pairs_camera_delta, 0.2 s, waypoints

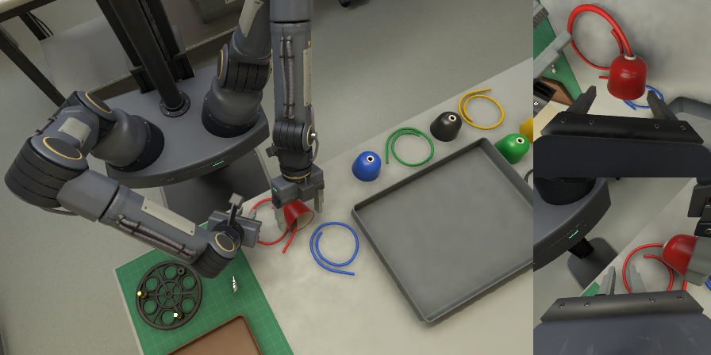R -50 87 925, 23 -27 94, 96 23 -17, 24. L 79 91 891, 12 81 58, 86 -37 34, 93. Camera 1773, -7 -40 -91

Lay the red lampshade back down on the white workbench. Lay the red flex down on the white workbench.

R: position x=+3 y=+4 z=+16 rotation rx=-0.1 ry=-0.1 rz=-0.4 | L: position x=+1 y=+11 z=+15 rotation rx=+0.0 ry=+0.2 rz=+0.4
